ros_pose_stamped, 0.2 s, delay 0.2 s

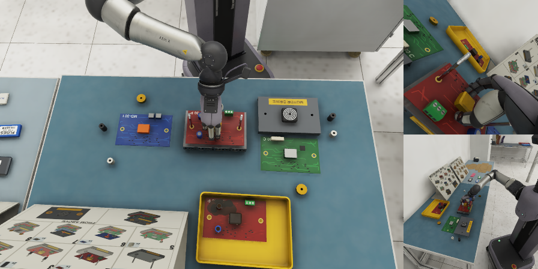R 444 -323 54, 0 0 -100, 84 -54 0, 40, tips 12 13 104, 20 65 106, 6 65 105, -9 34 52. Base. Camera 711 -471 775, -34 13 -93, 47 88 -5
pose: {position: {x: 0.4436, y: -0.3235, z: 0.0537}, orientation: {x: -0.878, y: -0.479, z: 0.000, w: 0.000}}
gripper: {position: 0.0399}
thumb: {thumb_x: 0.0123, thumb_y: 0.0127, thumb_z: 0.1043}
index: {index_x: 0.0201, index_y: 0.0655, index_z: 0.1056}
middle: {middle_x: 0.0056, middle_y: 0.0650, middle_z: 0.1054}
ring: {ring_x: -0.0086, ring_y: 0.0338, ring_z: 0.0516}
base: {forward: 0.0000, left: 0.0000, turn_left: 0.000}

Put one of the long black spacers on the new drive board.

pose: {position: {x: 0.4434, y: -0.3234, z: 0.0591}, orientation: {x: -0.878, y: -0.479, z: 0.000, w: 0.000}}
gripper: {position: 0.0397}
thumb: {thumb_x: 0.0123, thumb_y: 0.0132, thumb_z: 0.1043}
index: {index_x: 0.0201, index_y: 0.0657, index_z: 0.1056}
middle: {middle_x: 0.0056, middle_y: 0.0652, middle_z: 0.1054}
ring: {ring_x: -0.0086, ring_y: 0.0334, ring_z: 0.0551}
